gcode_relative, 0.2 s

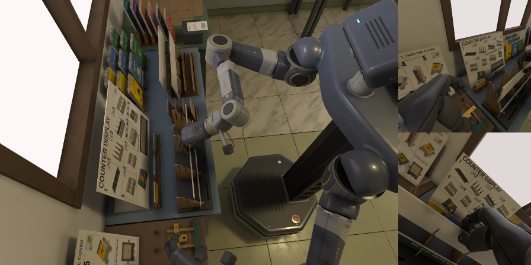R 503 -4 964, 16 -2 -99, 99 -1 16, 0, tips 16 41 124, 25 55 125, 9 55 125, -10 44 56, -20 38 55. L 531 308 1002, -13 -55 -83, -93 34 -9, 57, tips 15 -11 124, 24 -82 125, 6 -83 125, -10 -40 66, -22 -39 60. Base. Camera 499 375 1750, -4 -49 -87, -99 10 -1

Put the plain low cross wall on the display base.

T1 G91 G1 X-0.1 Y-0.2 Z-8.5
T2 G91 G1 X0.0 Y0.0 Z0.0 A0.0 B0.0 C0.0 S56.6
